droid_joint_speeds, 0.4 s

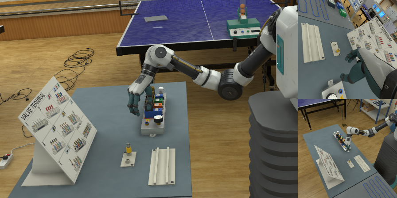R joints 30 25 95 50 -94 -35, 536 -296 141, 0 0 -100, 70 71 0, 49, tips 15 15 124, 24 79 126, 6 79 126, -10 41 66, -22 39 59. Torso joints 372. Base. Camera 367 1267 795, 8 -93 -36, -99 -6 -9

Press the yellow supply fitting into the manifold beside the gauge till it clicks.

[0.18, -0.79, -0.28, -1.06, 0.20, 0.29, 0.49, 0.000, 0.000, 0.000, 0.000, 0.000, 0.000, 0.000, 0.000, 0.000, 0.000, 0.000, 0.000, 0.000, 0.000, 0.000, 0.000, 0.000, 0.000, 0.000]
